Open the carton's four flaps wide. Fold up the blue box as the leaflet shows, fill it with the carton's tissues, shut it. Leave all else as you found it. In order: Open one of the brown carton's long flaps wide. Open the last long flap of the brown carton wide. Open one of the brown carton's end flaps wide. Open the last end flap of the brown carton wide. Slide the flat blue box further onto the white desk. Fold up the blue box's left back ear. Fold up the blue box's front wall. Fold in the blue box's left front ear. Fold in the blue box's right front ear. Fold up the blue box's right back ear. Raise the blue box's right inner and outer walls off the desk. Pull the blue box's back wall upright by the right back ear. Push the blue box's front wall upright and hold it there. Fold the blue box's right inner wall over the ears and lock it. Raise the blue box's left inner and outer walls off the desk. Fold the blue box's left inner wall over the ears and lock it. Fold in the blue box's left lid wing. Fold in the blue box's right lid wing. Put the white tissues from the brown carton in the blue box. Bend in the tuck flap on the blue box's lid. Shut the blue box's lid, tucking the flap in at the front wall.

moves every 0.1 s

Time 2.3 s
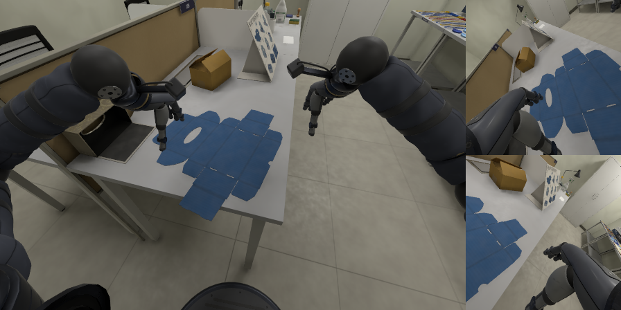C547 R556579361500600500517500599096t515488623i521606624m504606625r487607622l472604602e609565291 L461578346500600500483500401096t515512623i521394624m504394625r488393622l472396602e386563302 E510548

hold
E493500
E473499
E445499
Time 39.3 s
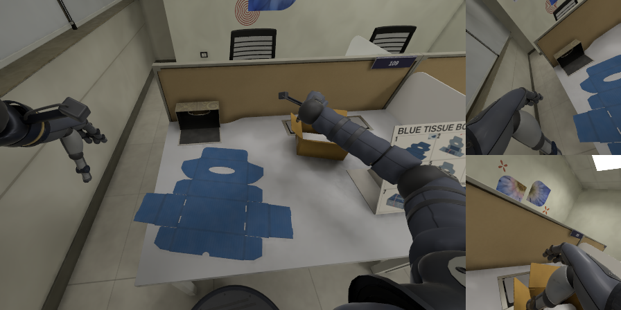C547 R576609414510585552556452568090t515494624i521599625m504599625r488600622l472600605e605584306 L422578323500600500521500402096t515512623i521394624m504394625r487393622l472396602e368563254 E488548

R521496492497515495500
R523496491497516495500
R525495490497517495500
R526495490496518495500
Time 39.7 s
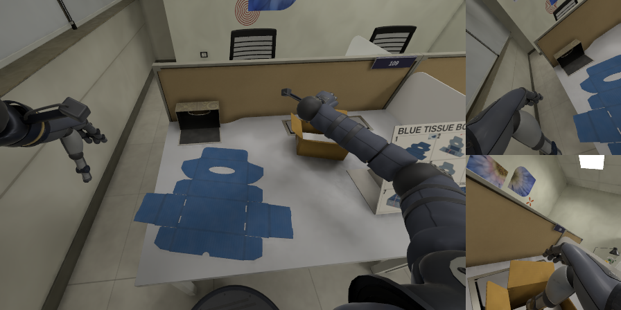C547 R587607410527586544567451555090t515494624i521599625m504599625r488600622l472600605e603584308 L422578323500600500521500402096t515512623i521394624m504394625r487393622l472396602e368563254 E488548

R525495491496518494500
R525496491496517494500
R526496491497517494500
R526498491497517494500
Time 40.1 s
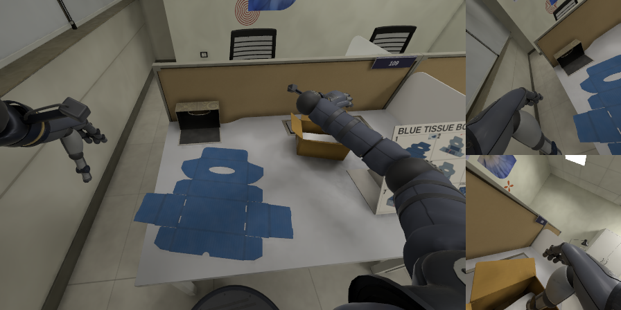C547 R598605405544585530575447539090t515494624i521599625m504599625r488600622l472600605e600583311 L422578323500600500521500402096t515512623i521394624m504394625r487393622l472396602e369563254 E488548

R523506493497515495500
R519515496498511496500
R513525499499506498500e494504502
R509530501
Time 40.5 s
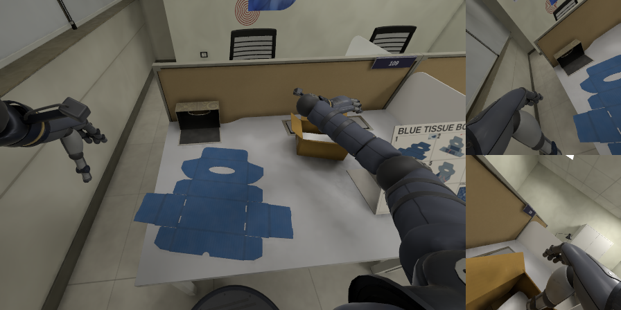C547 R607611403552583519578444528090t515494624i521599625m504599625r488600622l472600605e596584313 L422578323500600500521500402096t515512623i521394624m504394625r487393622l472396602e369563254 E488548

R507532502
R507529501
R515516499
R521501497
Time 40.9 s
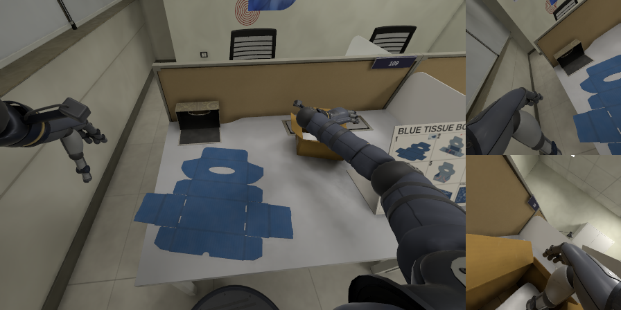C547 R611622403553583519578444528090t515494624i521599625m504599625r488600622l472600605e595588311 L422578323500600500521500402096t515512623i521394624m504394625r488393622l472396602e369563254 E488548

R516490497
R506484498
R504478499
R508475498
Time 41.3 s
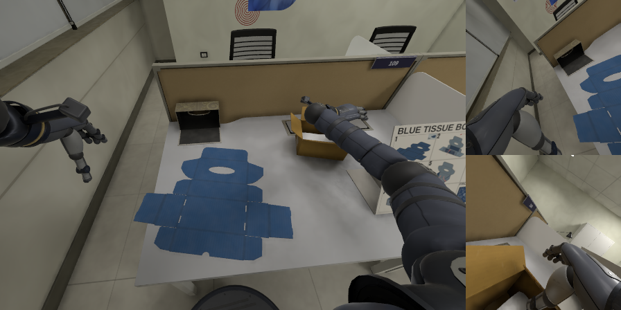C547 R616616403552583519578444528090t515494624i521599625m504599625r488600622l472600605e599585310 L422578323500600500521500402096t515512623i521394624m504394625r487393622l472396602e368563254 E488548

R515474497
R521476496500500499500e516486495
R526482495499500497500
R529489495499500496500
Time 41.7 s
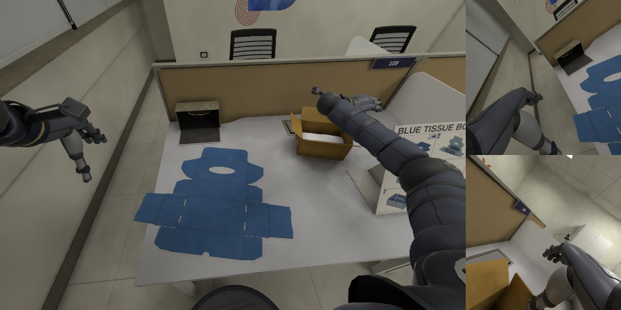C547 R624606401554582519577443528090t515494624i521599625m504599625r488600622l472600605e606580308 L422578323500600500521500402096t515512623i521394624m504394625r487393622l472396602e368563254 E488548

R530497495499500496500
R530504495500500496500
R526512495500500496500
R521519496499500496500
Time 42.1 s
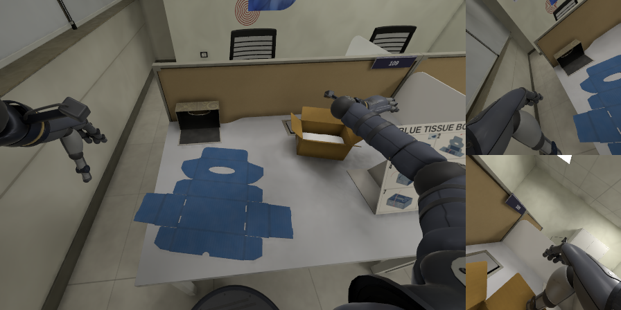C547 R637607399559579518573439529090t515494624i521599625m504599625r488600622l472600605e610580304 L422578323500600500521500402096t515512623i521394624m504394625r487393622l472396602e368563254 E488548

R516525497499500497500
R511526498500500497500
R506520499
R502510499
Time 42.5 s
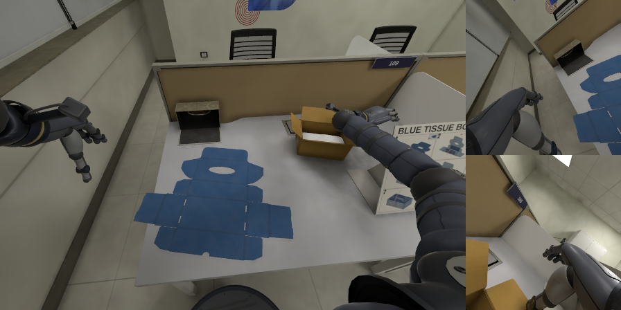C547 R642617398562576518571436529090t515494624i521599625m504599625r488600622l472600605e609583303 L422578323500600500521500402096t515512623i521394624m504394625r487393622l472396602e368563254 E488548

R499496500
R496483500500500501500t499500500
R493474501500500502500
R490470502500500503500e504487502
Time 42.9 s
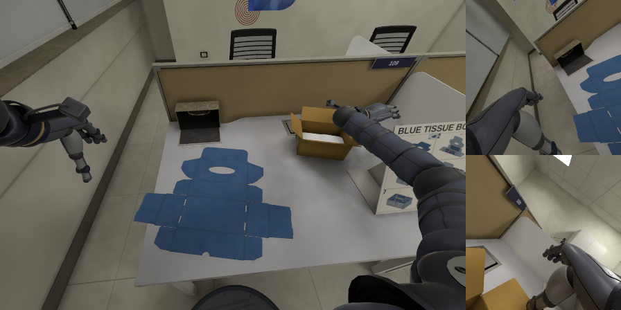C547 R640612398561577518572437529090t515494624i521599625m504599625r488600622l472600605e610581303 L422578323500600500521500402096t515512623i521394624m504394625r487393622l472396602e368563254 E488548

R493468501e505486502
R497469500500500501500
R500473500
R501478500
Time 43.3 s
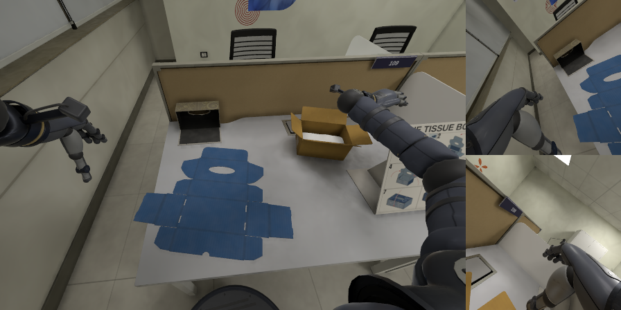C547 R639599398559579518573438529090t515494624i521599625m504599625r488600622l472600605e612576304 L422578323500600500521500402096t515512623i521394624m504394625r487393622l472396602e369563254 E488548

R500488500
hold
hold
hold
hold
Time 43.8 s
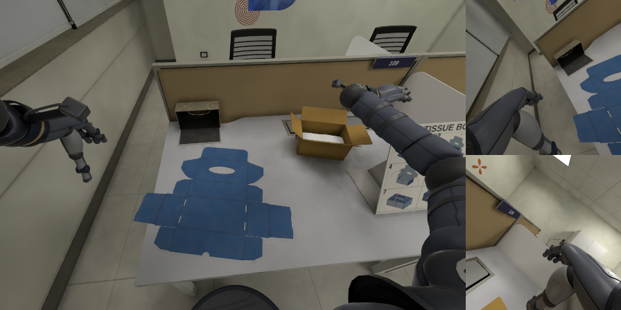C547 R639596398559579518573438529090t515494624i521599625m504599625r488600622l472600605e612575304 L422578323500600500521500402096t515512623i521394624m504394625r487393622l472396602e368563254 E488548

Li499500500m500507500r500502500
Li497500500m500533494r500520501l501508504
Li496500500m501555473r501552487l503537506
Li496500500m502549457r502561457l507561486
